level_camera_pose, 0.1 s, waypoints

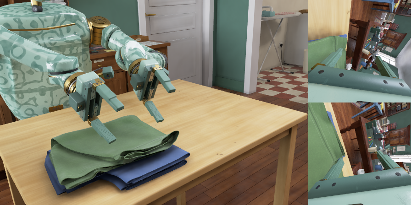R -104 258 600, 64 47 -60, 29 -88 -38, 100. L 13 260 716, 44 48 -76, 28 -87 -39, 100. Base. Camera 406, -2 34 94, 100 5 0
R474565400564547440529412462100 L503565429544548424528413461100 B500500500

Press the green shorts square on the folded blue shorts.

R478566397566546440527411463100 L506566426544547424528412462100
